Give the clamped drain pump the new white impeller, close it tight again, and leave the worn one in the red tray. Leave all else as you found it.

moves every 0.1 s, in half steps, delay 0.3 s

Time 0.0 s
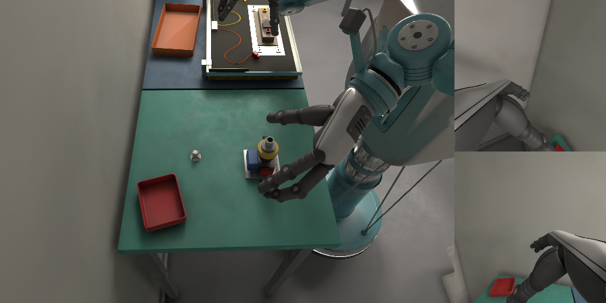C557 R518604399477561424404473506096t515488623i521606624m504606625e555638481 L521594310424563515514493599096t515512623i521394624m504394625e615553281

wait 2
L504502497506498501500
L505506494516496499500e514502494
L509510491529494500500e525502490
L514512489539492501500e536508484
L518512491553490501500e544514479
L519508493565488503500e549520477
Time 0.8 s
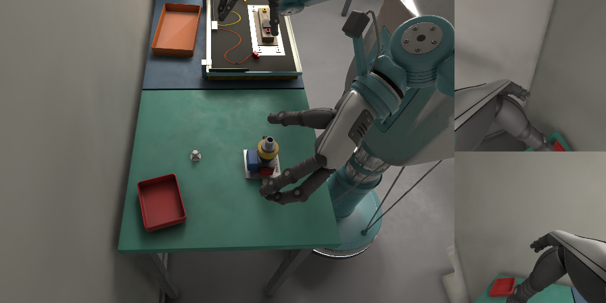C557 R518604399477561424404473506096t515488623i521606624m504606625e555638481 L522595309424562518512485598096t515512623i521394624m504394625e616554280

L519502498579484507500e554526475
L515492505592482511500e558534472
L511476510603480516500e558544472
L507458512615480520500e556556471
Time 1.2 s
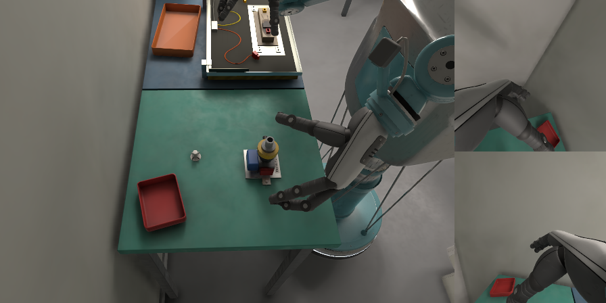C557 R518604399477561424404473506096t515488623i521606624m504606625e555638481 L526597308419545538504439580096t515512623i521394624m504394625e628558275

L503440508626480521500e551564473
L497420496635478523500e541570475
L494408480643478525500e529580476
L493406459648480525500e518590477
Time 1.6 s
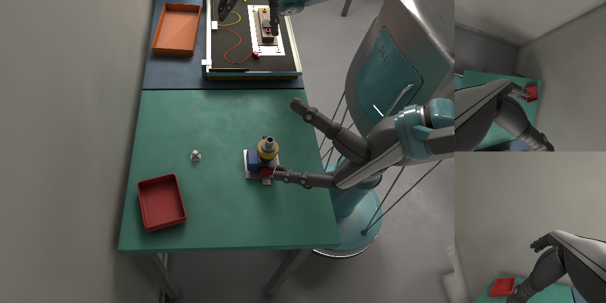C557 R518604399477561424404473506096t515488623i521606624m504606625e555638481 L527588311410503544507402520096t515512623i521394624m504394625e637566270

L488414437652482520500e500590482
L482432422654486517500
L475460414653488509500
L464492418649490503500
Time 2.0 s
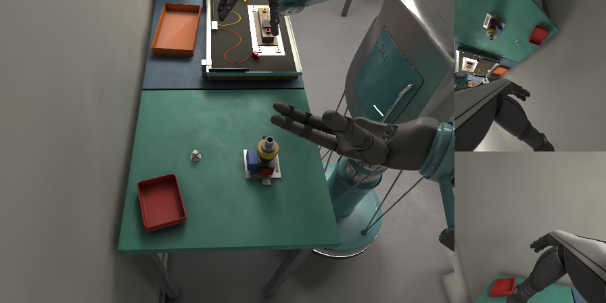C557 R518604399477561424404472506096t515488623i521606624m504606625e555638481 L526567303410457504527437427096t515512623i521394624m504394625e644582265

L454524434642492495500e442566501
L443552461633496486500e433554505
L438574490622500477500e426544511
L438586519610502471500e425530513
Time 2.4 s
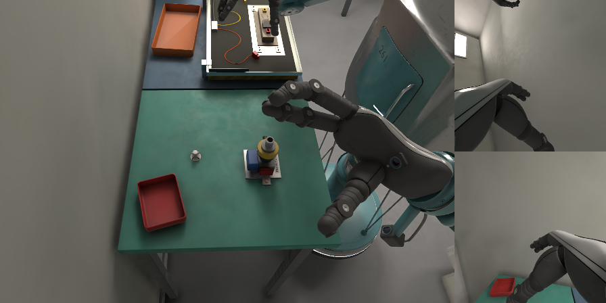C557 R518604399477561424404472507096t515488623i521606624m504606625e555638481 L520562284414479454536538415096t515512623i521394624m504394625e638600263

L443588546594502466500e423516516
L453584566579502460500e430506515
L467580577567502459500e433498519
L479572581552502461500e439492520
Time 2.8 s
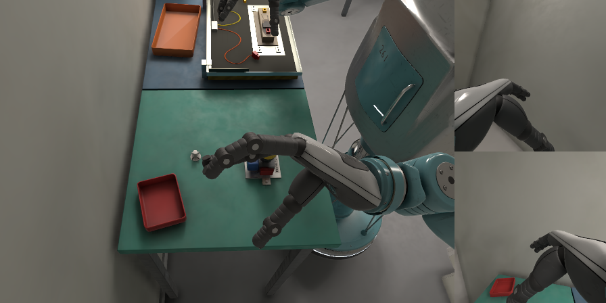C557 R518604398477561424404473507096t515488623i521606624m504606625e555638481 L506583285417541463551583478096t515512623i521394624m504394625e618610266

L488560576540502464500e449488518
L496548567530502466500e457486515
L503536555523502471500e467488513
L504526542515502478500e475490510
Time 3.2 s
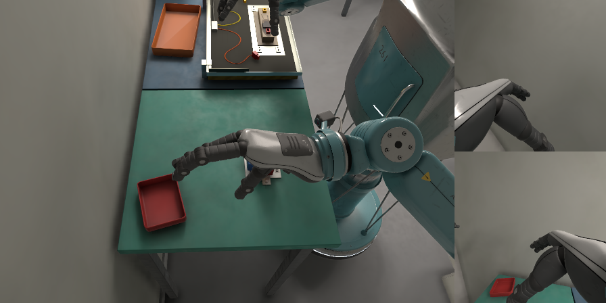C557 R518604399477561424404472507096t515488623i521606624m504606625e555638481 L501600303433574488573568509096t515512623i521394624m504394625e605609270

L503516526509500486500e486492506
L503508512
L501502503
hold
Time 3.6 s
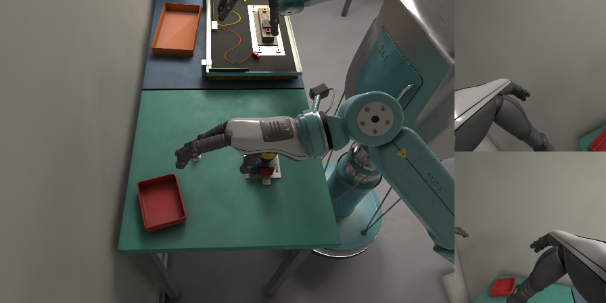C557 R518604399477561424404473507096t515488623i521606624m504606625e555638481 L502606313447585499583553516096t515512623i521394624m504394625e599607273

hold
B500501500
B499507496
B497519489
B495533481
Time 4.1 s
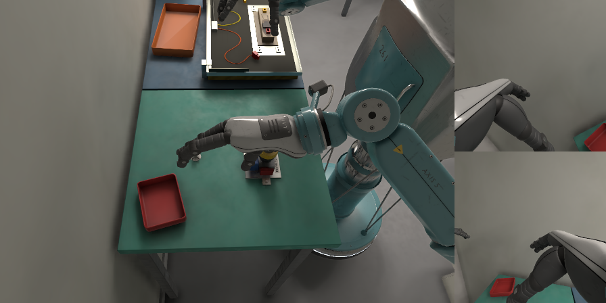C557 R518604399477561424404473507096t515488623i521606624m504606625e555638481 L502607313447585499584552516096t515512623i521394624m504394625e599607273

B494545475
B493553470
B493558468
B493559467
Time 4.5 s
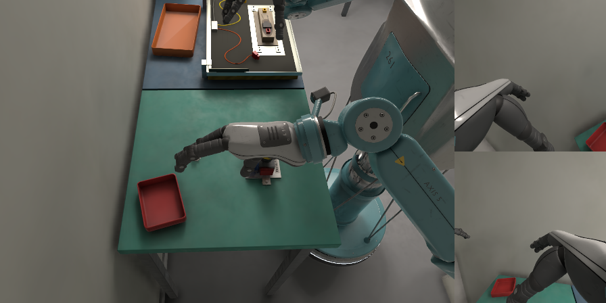C557 R521604394474561425404473511096t515488623i521606624m504606625e560638476 L502606309447585501584552513096t515512623i521394624m504394625e598607267

B493556468
B494550471
B495541476
B496530483
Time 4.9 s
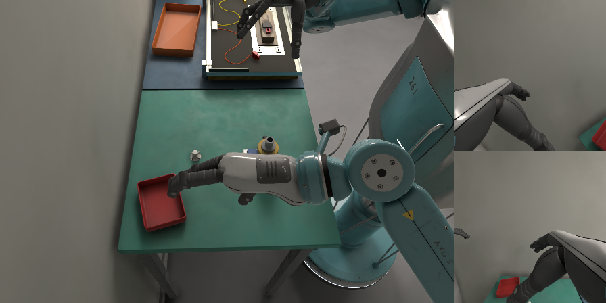C557 R528604380467561428406472520096t515488623i521606624m504606625e575638459 L500607298447585506585553504096t515512623i521394624m504394625e591607247

B498517490
hold
hold
hold
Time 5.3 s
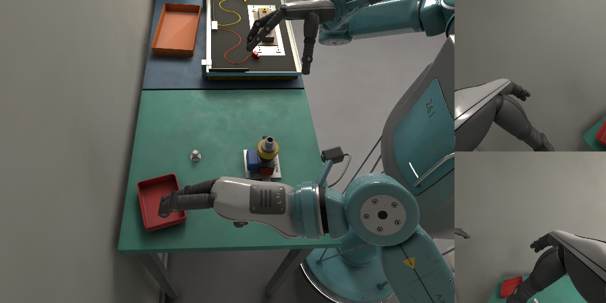C557 R532604370462561431408472527096t515488623i521606624m504606625e585638444 L498607290448585510585553499096t515512623i521394624m504394625e585607231

hold
hold
hold
hold
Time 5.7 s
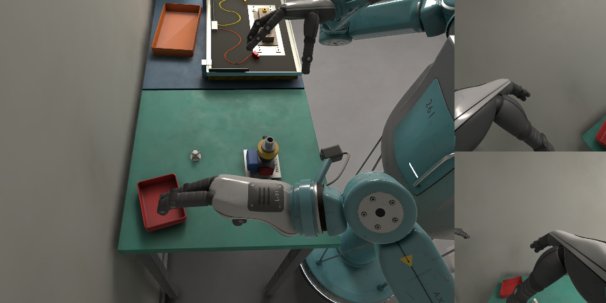C557 R532604372462561431408473527096t515488623i521606624m504606625e585638444 L498607292448585510585553498096t515512623i521394624m504394625e585607231

hold
Ri501500500
Rm501500500
Ri502500500m502500500
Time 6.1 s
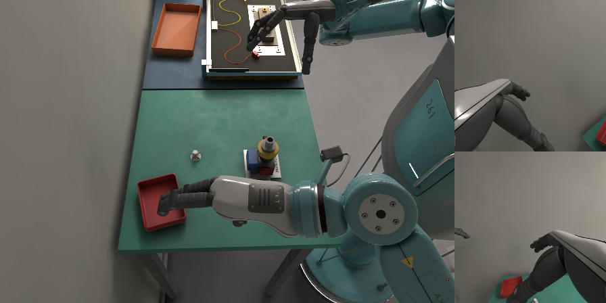C557 R532604372462561431408473527096t515488623i521606624m504606625e585638444 L498607292448585510585553498096t515512623i521394624m504394625e585607231

Rm502500500
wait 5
Li501500500
Lm501500500
Li502500500m502500500
hold
hold
hold
hold
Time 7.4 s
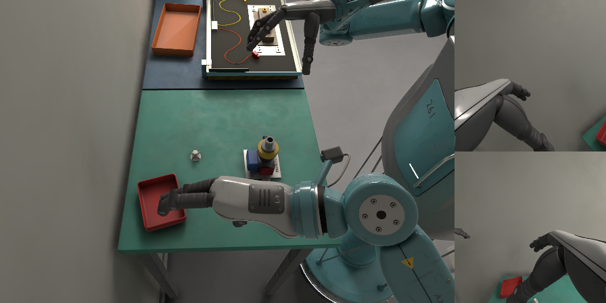C557 R532604371462561431408473527096t515488623i523605624m506606625e585638444 L498607291448585510585553498096t515512623i523394624m506394625e585607231

hold
R503508497508504492500t500504501i500493501m500496500 L499498494493508494500t500496501i500507501m500504500
R506518491518508484500t500509501i500487501m500490500 L501494488487516487500t500491501i500513501m500510500
R508526483530514476500t500508501i501493501m500488500 L501490480484522482500t500489501i501514500m500512500
R511532480538518470500t500506500i501496500m500495500e443434462 L501490478482526479500t500487500i501511500m500512500
R511536478541520469500t500505500i500497500m500495500e444408468 L502490482484524482500t500488500i500512500m500512500
R511538478542522469500t500506501i500498500e449372488 L503492488489518487500t500488500i500513500m500512500
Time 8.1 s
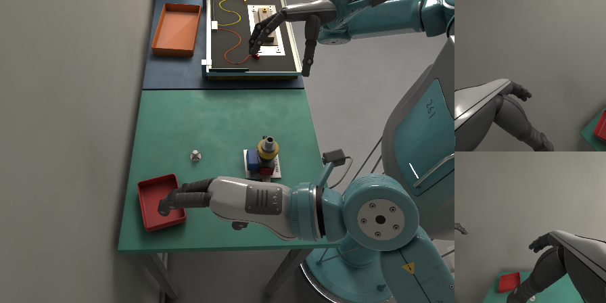C557 R533607371464570438407477528088t515495624i523595626m506599625e579632440 L498606290454588508588547489087t515505624i523405626m506401625e585604231

R513538480544522472500t500502500m500499500e459342490 L501496494494510492500t500488500i500512500m501512500
R510536484543524475500t500509500i500496500m500496500e471344475 Lt500489500i500512500m501512500
R509528490533520481500t501520500i499490501m500491500e485382468 Lt500490500i500505500m500512500
R506520493524514487500t500498500i500501500m501500500e493424468 Lt500490500i500505500m500507500
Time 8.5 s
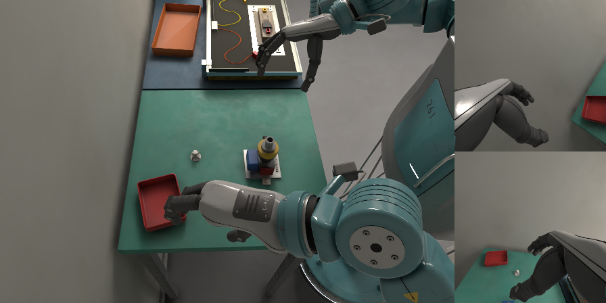C557 R536615367475591468408488537077t515501625i524593626m506593625e569607436 L499604286466594505589534471057t515490624i524421625m506416625e584600231

R503510495512506493500i500504499m500504500e497462479 Lt500496500i500503500m500505500
Rm500505500 Lt500497500i500503500m500503500
Lt500498500
L500500500t501488497i499506498m500506498
